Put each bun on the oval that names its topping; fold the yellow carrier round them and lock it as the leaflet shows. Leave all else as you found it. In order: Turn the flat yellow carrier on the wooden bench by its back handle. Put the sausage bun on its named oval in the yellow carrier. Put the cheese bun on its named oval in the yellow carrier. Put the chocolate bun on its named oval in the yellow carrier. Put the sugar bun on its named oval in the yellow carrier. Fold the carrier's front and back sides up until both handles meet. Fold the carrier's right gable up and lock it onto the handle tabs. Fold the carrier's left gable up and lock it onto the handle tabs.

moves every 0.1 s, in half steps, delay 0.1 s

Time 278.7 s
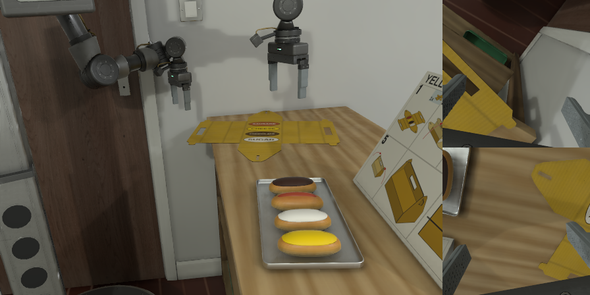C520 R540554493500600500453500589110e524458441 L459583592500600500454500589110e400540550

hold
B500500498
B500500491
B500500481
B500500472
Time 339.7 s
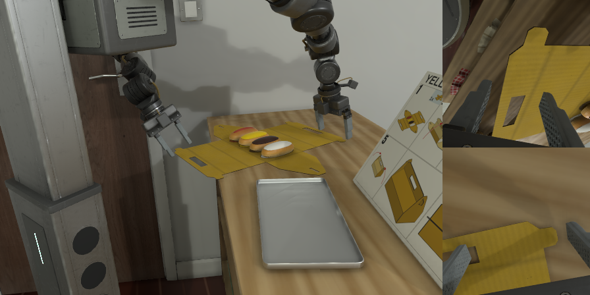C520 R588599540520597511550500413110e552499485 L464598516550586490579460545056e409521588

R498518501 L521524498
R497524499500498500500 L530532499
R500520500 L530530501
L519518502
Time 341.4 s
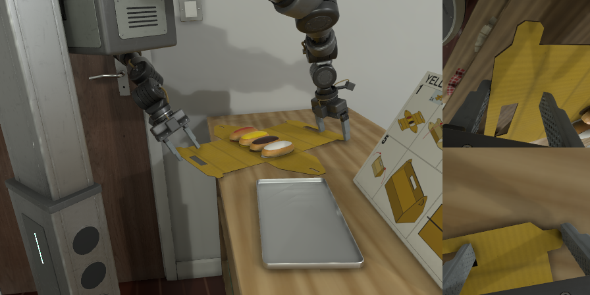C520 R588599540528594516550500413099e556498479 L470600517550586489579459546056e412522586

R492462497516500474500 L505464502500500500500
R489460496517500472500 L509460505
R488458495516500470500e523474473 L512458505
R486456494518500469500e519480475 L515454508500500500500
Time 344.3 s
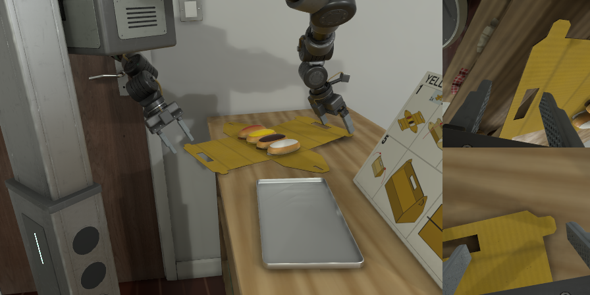C520 R591595539545587523545500411110e561496473 L466596520550586488580460544056e406520590

hold
hold
hold
hold
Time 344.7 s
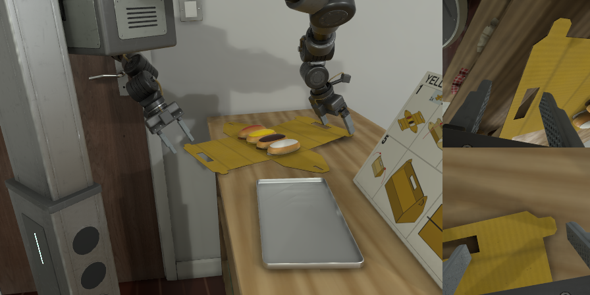C520 R590595539545587523545500411110e561496473 L466597519550586488580460544056e406520589

R508512503 L500500500
R515526504498500501500
R513530505497500504500
R509524505497500504500
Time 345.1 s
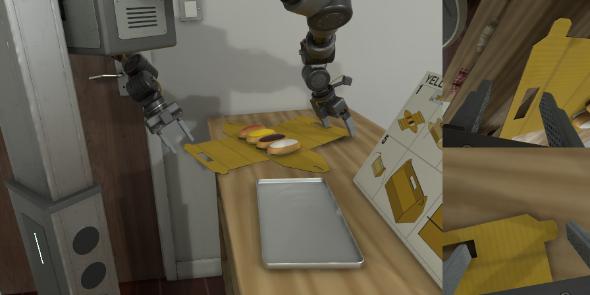C520 R593598540544587522545500411110e558499475 L466597519550586488580460544056e406520589

R504512505499500503500
hold
hold
R499500498500500500483
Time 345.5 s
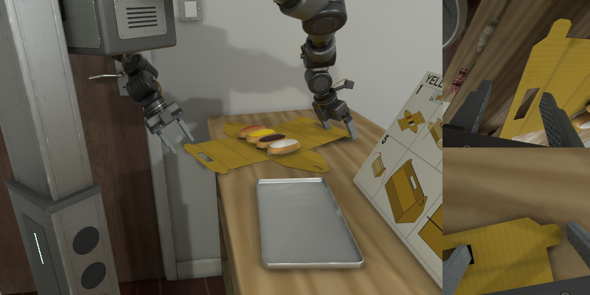C520 R593600540543588521545500411110e557500476 L466597519550586488580460544056e406520589

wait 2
R500500500
hold
R500500500500500500493
hold
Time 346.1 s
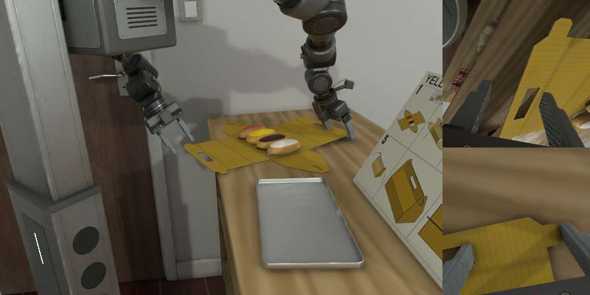C520 R593600540543588521545500411099e557501476 L466597519550586488580460544056e406520589

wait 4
R500500500
hold
R501500497
hold
hold
R497496499501498497500
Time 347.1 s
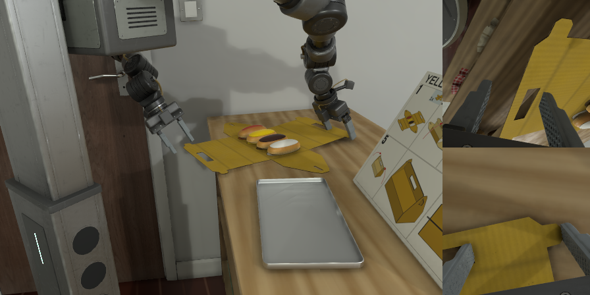C520 R593600540543588521545500411099e557501476 L466597519550586488580460544056e406520589

R493494499503498496500
R486494498503496496500
R483498497 L500502500
R481500498500496500500 L507510501
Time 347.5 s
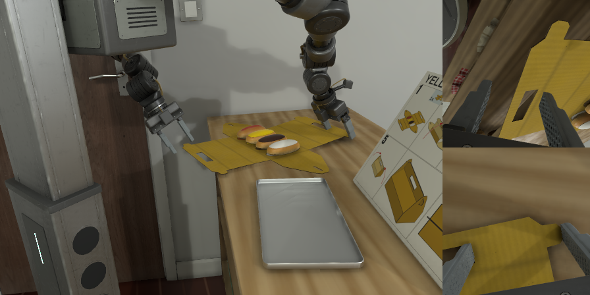C520 R592599540544587523546500411099e559500474 L466597519550586488580460544056e406520589

R481500498500496500500 L516520501502500499500
R487498500 L527530500
R495496498501498497500 L533534499
R499494498503498496500 L525520501
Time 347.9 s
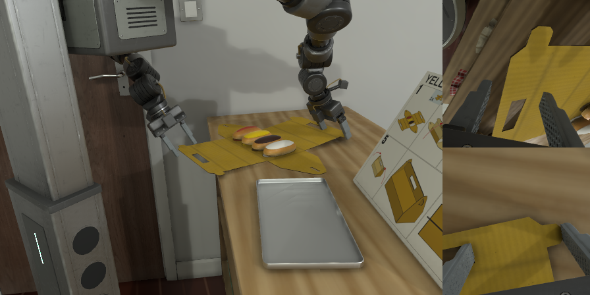C520 R589599539544587524547500412099e559499474 L469601520550586489580459544056e408523587

R499492498504498494500 L513500500
R500488500505500491500 L503484501
R497486499506500490500 L501476502
R497482499507500488500 L504468503
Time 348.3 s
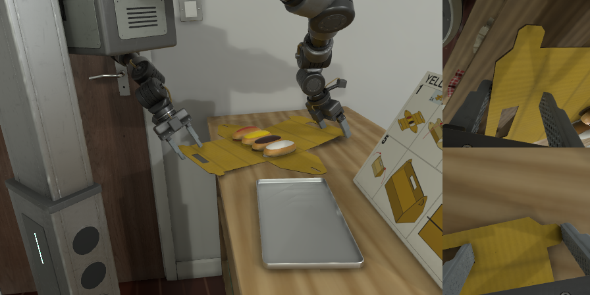C520 R589598539548584526548500412099e560499472 L472601520550586489580459544056e409522587

R495478498509500482500 L506464504e520472510
R495472498512500479500 L509460505e528466511
R491468495514500473500 L512456505
R488464495515498471500 L514454506500498500500
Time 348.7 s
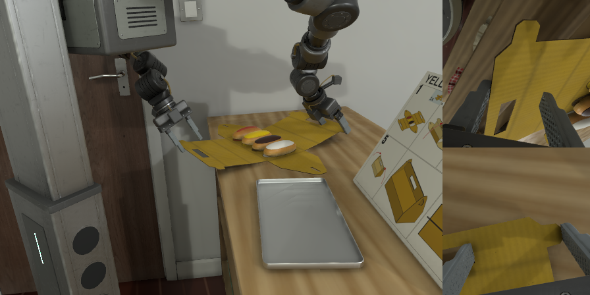C520 R588593539558575531547500412099e562498469 L473594520550586488580459543056e414516589

R485464492516498470500e505492496 L517454507498498501500
R483464493516498470500 L520454508
R480466492516498470500 L521456512499500503500
R478466491513498476500 L522456514499500503500
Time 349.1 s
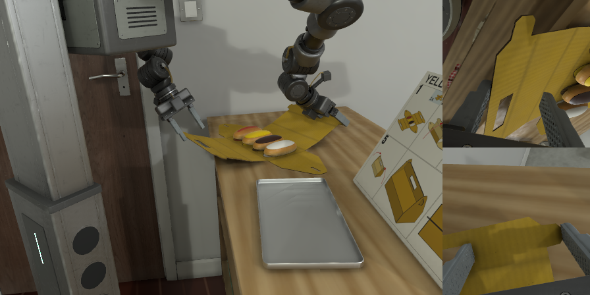C520 R586586538572558538547500412099e562497469 L475585522549586488581461544056e420508591

R477466489509498482500 L524458513499500503500
R477468489 L524464513499498503500
R478472491 L524468513499498503500
R482478491 L520476510499498503500
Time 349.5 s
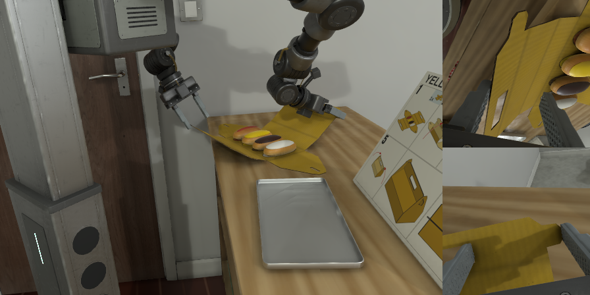C520 R582579535578547541547500412099e563497467 L479578524547587487582463545056e426499592

R487486495 L515482508499500503500
R495496498 L506494504500500500500
R502506504 L497506499
R510518506 L486522494501500497500e490522498
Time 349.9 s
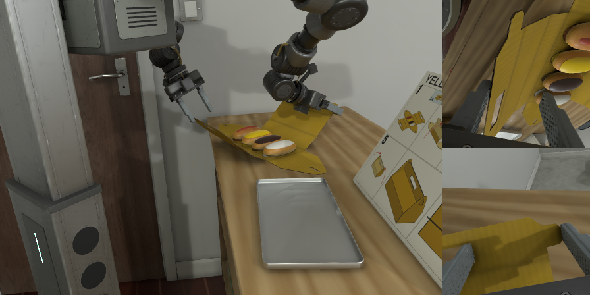C520 R581577535578547541547500412099e564497466 L482575525546588486582464545056e427497592

R516526510499498503500 L479532488503500496500
R520534513493498512500 L473540486503500496500
R520538513487498524500 L476542487502500495500
R520540510483498533500 L477546489502500495500
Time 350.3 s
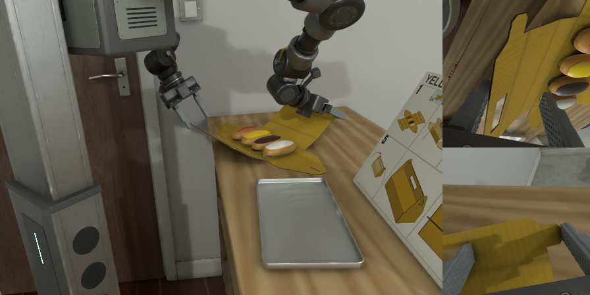C520 R584583537575552540548500412099e563497468 L478581523548587487581462544056e422505591

R517542507482498536500 L477548489
R515544508480500536500e495496512 L480550490501500497500
R510542506482500536511 L485546492501500497500
R507528505487500524500 L491532495
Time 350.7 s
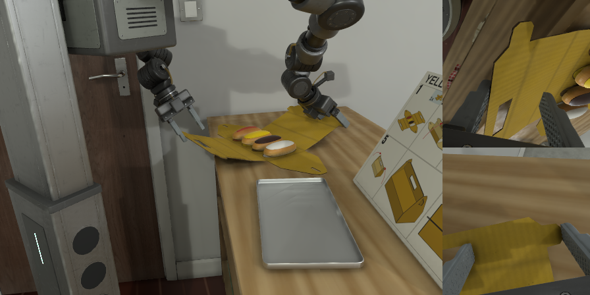C520 R587591538560573533548500412099e562497469 L474591521550586488580460544056e413516589

R501512502493500512500 L496514497
R492490497 L499506498
R487478491 L499506498e504500498
R489480492
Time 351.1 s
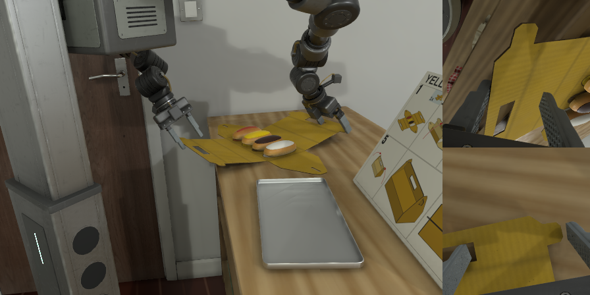C520 R587592538553579529548500412110e563496469 L473594520550586488580459544056e412518589

hold
R500496500
hold
hold
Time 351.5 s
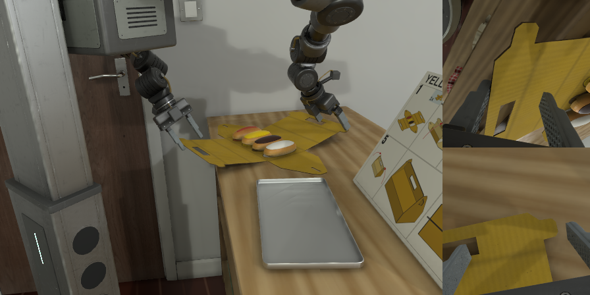C520 R586590538554579529548500412110e563495469 L473594520550586488580459544056e412518589

R494492496504504503460
R488484493506510508460
R487486495514522515460 L500502500
R492496502520532523500
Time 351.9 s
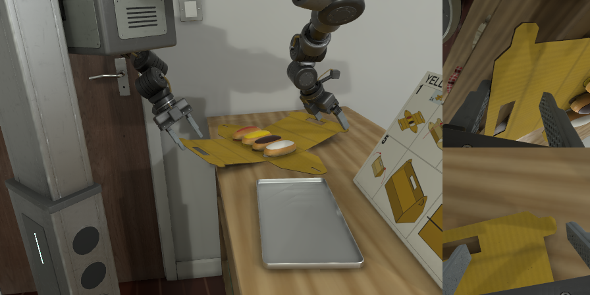C520 R584589537552580529544504410110e564495467 L473594520550586488580459544056e412518589

R495504509525542532500
R499504516528546535500 L500502500
R496504520529548537500
R495504522531550536462
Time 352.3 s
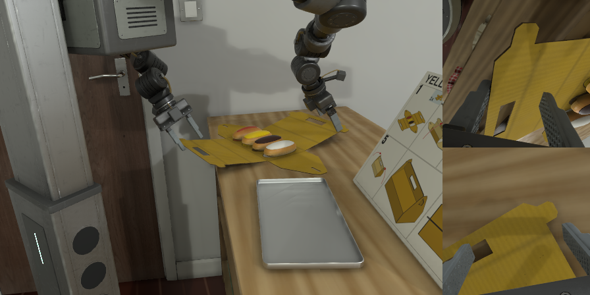C520 R584589539543585530515526405087e564498464 L473595520550586488580459544056e412518589

R495504527532550538500
R496504529531550536500 L500502500
R498502532531548536500
R496502533529548537500
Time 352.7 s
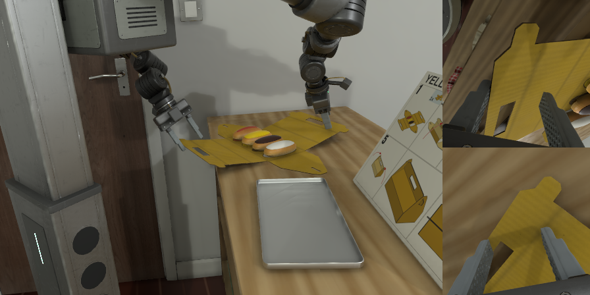C520 R583590544532588535474544414056e563503462 L473595520550586488580459544056e412518589

R499502534532550538500e492520497 L500502500
R498502532529548537500e491522495
R498502528526544532500e492522493
R498502523522536527500
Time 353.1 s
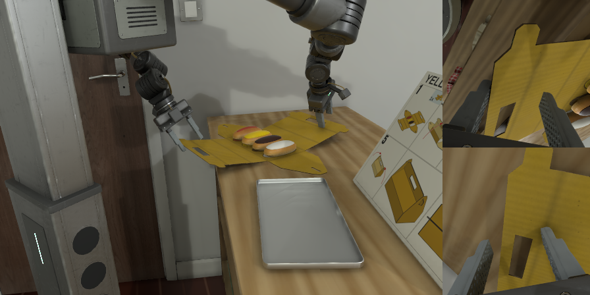C520 R582590551523587543438547438056e561508462 L473596520550586488580459544056e411519589

R498500519519528522500 L500500500
R499500512514520515500
R498500505508512507500
hold
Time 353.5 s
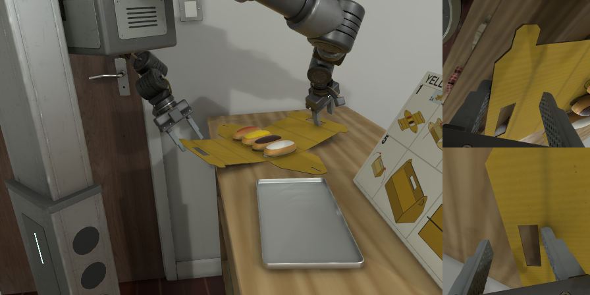C520 R582590554520585549422544456056e560511461 L473596520550586488580459544056e411519589

R500498500500500500500
hold
hold
R504508505500500500471 L496500497500500500490
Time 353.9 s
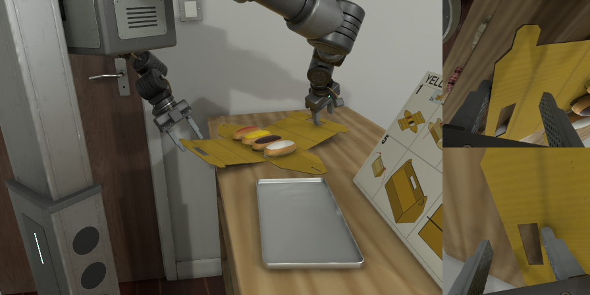C520 R582590554520585550421544457056e561511461 L473596520550586488580459544056e411519589

R508516512 L491502495
R509528518
R510532520
R507532519 L500498500
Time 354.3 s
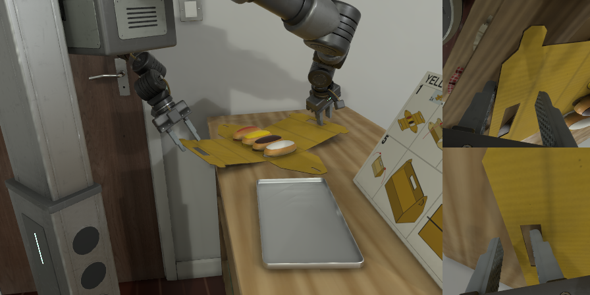C520 R584594556520585550421544457027e557512466 L472596520550586488580459544046e411519588

R506526513
R503514507
hold
hold
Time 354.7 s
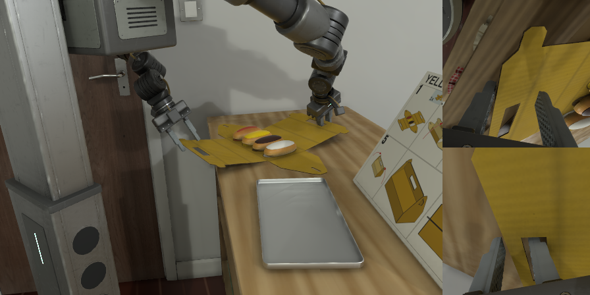C520 R585598559520585550421544457027e555514469 L472596520550586488580459544046e411519588

R500500500500500500487
hold
hold
hold
hold
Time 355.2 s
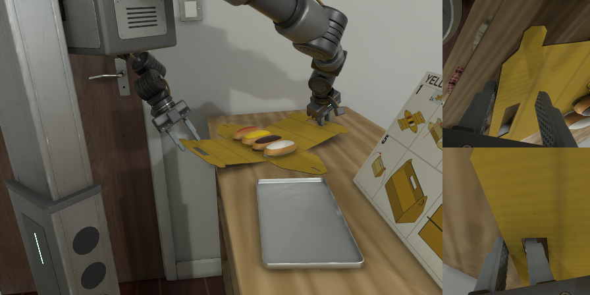C520 R585598559520585550421544457015e554514470 L472596520550586488580459544046e411519588

R499498498500500500497
R497496499 L500496500500500500496
R494478496499500503496 L506478504
R485454492497500504508 L514454506501500502490
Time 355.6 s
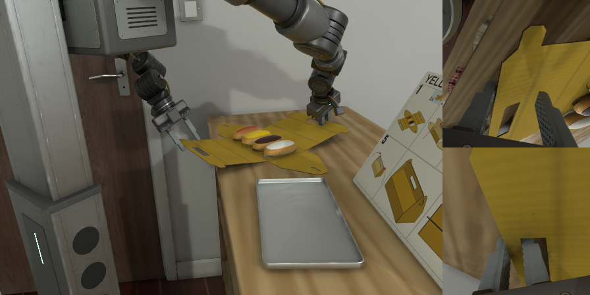C520 R584597559520585549421543457015e555513469 L472595520550586488580459544043e411519589

R473430486495500509500 L526432512499500503500
R464422480495498512500 L532424516498500505493
R457422476491498518500 L534426519498498505500e568408511
R455430475488500521510 L535434521497498508495
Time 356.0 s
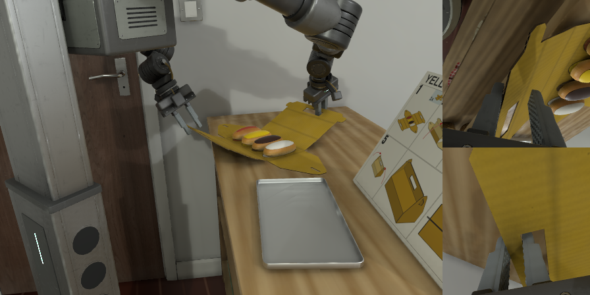C520 R578583555514587547418537456015e561507463 L477581522548587487581462544029e422505591

R450436475487500524500 L537442522495500509500
R450446475487500524500 L542450522495500512496
R452456474486498522500 L540458523495500512500
R455462475487498520500 L539464521495500509495
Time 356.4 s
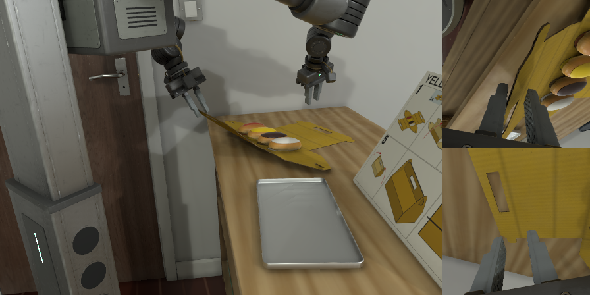C520 R569572550500592539414520453025e564501463 L484571527542589484583469546021e430491592

R452464474491500518492e510478497 L539472521495500512500
R447468473492500515500e510482488 L539476521493500512500
R446472471493500512500e511482486 L543478524493500512500
R448480472494500510500e511482486 L542482522494500510500
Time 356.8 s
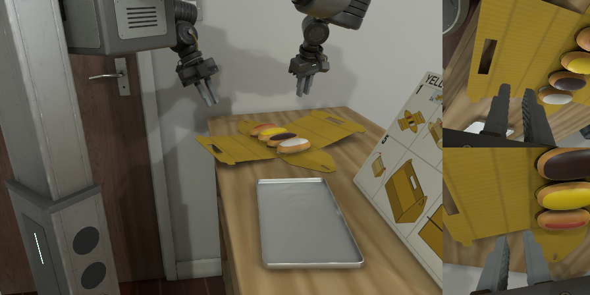C520 R559566545491594534413509452017e566498461 L492566531535592480585477547016e433484592

R458486478495500509500e510482488 L536486520495500509500
R470490484497500508500e507486492 L530490516496500506500
R482494491e504492498
L506498504
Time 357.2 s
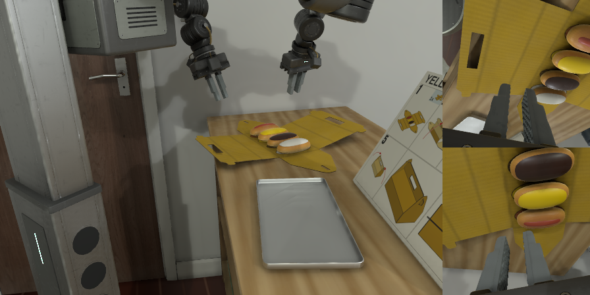C520 R553564541487594532412504452017e567495459 L498564534531593478586482547016e435481591

L500500500
R500500500500500500483 L500500500500500500484
R500500500
hold
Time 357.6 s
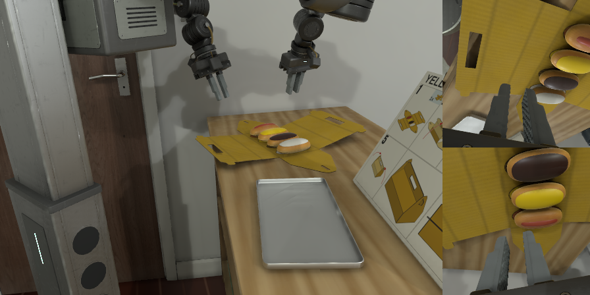C520 R553563541487594532412504452012e567495459 L498564534531592478586482547010e435481591

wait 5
R498500501
hold
hold
hold
R511504499497490493540e500486509 L486506494501500497540
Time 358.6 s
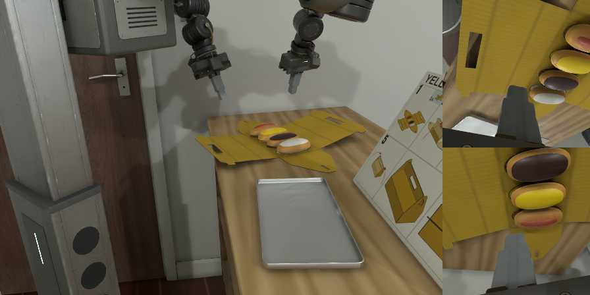C520 R553564541487594532412504452000e567495459 L498564534531593478586482547000e435481591

R525510497494480487540e502470517 L472512487503500496540
R542514495491470478540e500464527 L452520479504500494540
R554518492489462472540 L441524475505498491540
R564522489486454467540 L431532469506498490538
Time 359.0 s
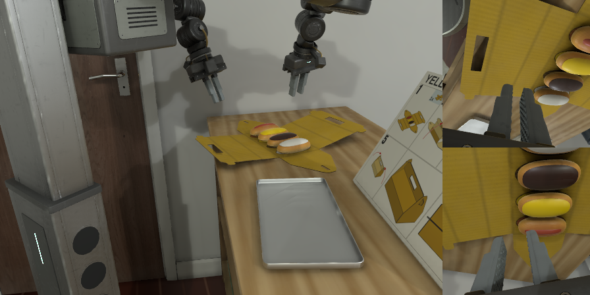C520 R558566541492596526421510440039e567489464 L492567531534592480586479547025e432485592

R571524490484450463540 L427538464506500490500
R575524490485448460540 L427546464505500488500e473556500
R578524491485446460535 L430552465507500488500e469572495
R573526491485446460500 L438560468507498488500e457588494
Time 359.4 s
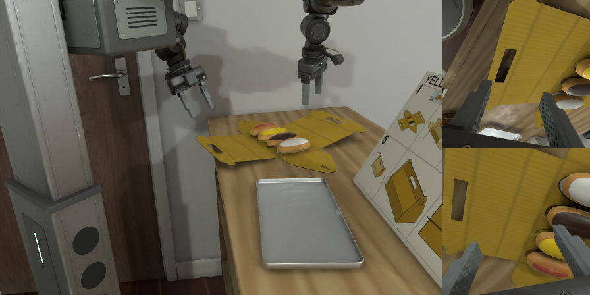C520 R572571539508598517449519416097e565486469 L478575525541590484584471546056e427496592

R570528493484446459500 L443568470505500488500e437602490
R565530493485448460500 L451564477506500490500
R563532492485448460500 L459558480505500491500
R558538492485448460500 L471542485503498492500
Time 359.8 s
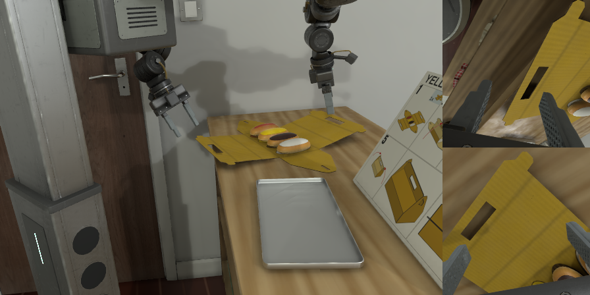C520 R586576537529595514487518402110e564486472 L468587519547587488581463545056e414514590

R554546492485448460500 L479530488502498495500
R546550493485452465500 L488514495503500496500
R537548493488458470500 L496506497
R527538496491468478500
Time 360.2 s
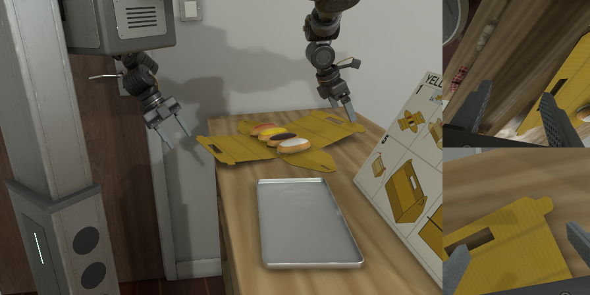C520 R596585536546587517524506403110e563491472 L464592518550586490579459545056e406521589

R519526498494478483500
R509514500497488490500
R502506499
hold
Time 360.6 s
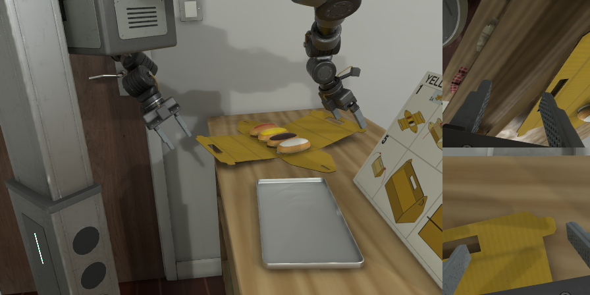C520 R599589536552583521537500407110e562493472 L464592517550586490579459545056e406522589

hold
L500500500
R504508500
R512520503501502502500
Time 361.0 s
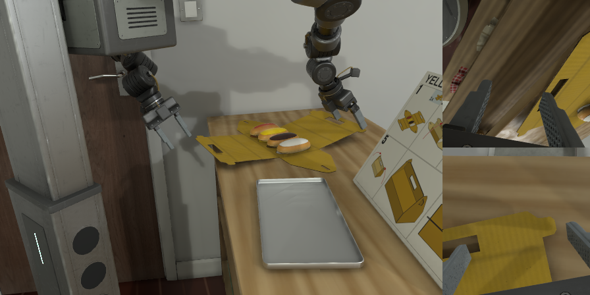C520 R599590536552583521537500407110e562493472 L464592517550586490579459545056e406522589

R516530506500502504500
R516528506498500505500
R509518505498500505500
hold
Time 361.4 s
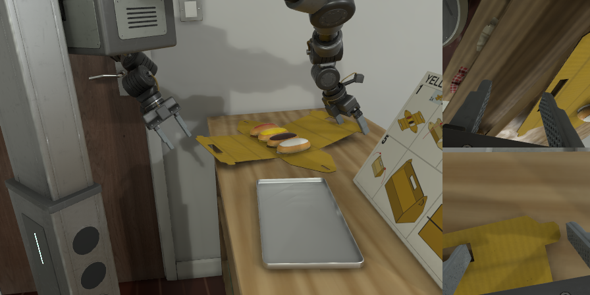C520 R602595537550584520537500407110e560497474 L464592518550586489579459545056e406522589

R500500500
hold
R499500498500500500483
hold
hold
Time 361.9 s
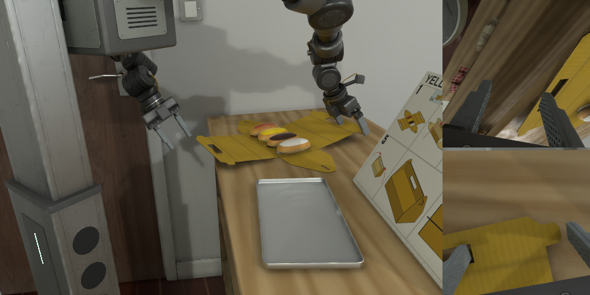C520 R602595536549585520536500407110e560497474 L464592518550586489579459545056e406522589

hold
R500500500
hold
hold
hold
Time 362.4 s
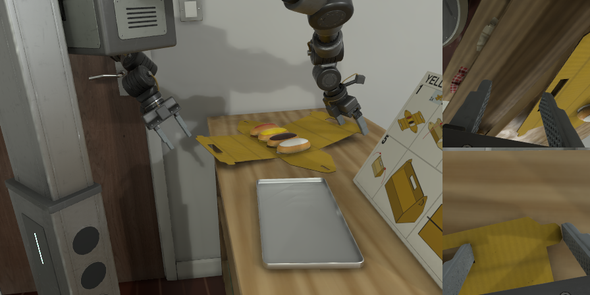C520 R602595536549585520536500407099e560497474 L464592517550586489579459545056e406522589

hold
R500500500500500500493
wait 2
R494496501501498497504
R487494502502496495500
R479494502502494495500
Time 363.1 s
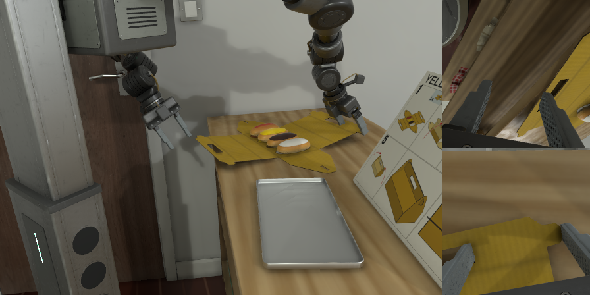C520 R601595537550584521537500407099e560497474 L464592518550586489579459545056e406522589

R472496502501492497500
R467498505500490500500
R463500507500490500500
R461500506500490500500
